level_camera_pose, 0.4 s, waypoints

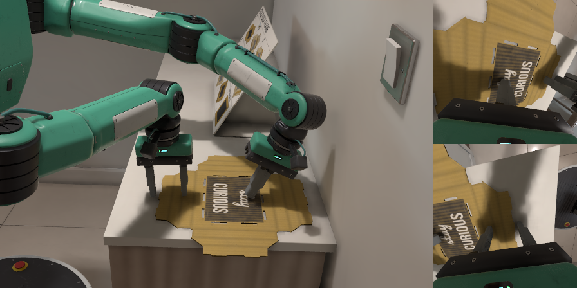R -82 565 846, 7 100 -1, -100 7 0, 55. L 95 563 850, -42 91 0, -91 -42 0, 0. Base. Camera 1389, 2 47 88, 100 -3 0
R480641462507600499400507500055 L524641462458591500409458500000 B500500500

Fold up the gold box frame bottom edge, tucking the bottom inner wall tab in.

R479645462507600499400507500055 L523646463458591500409458500000
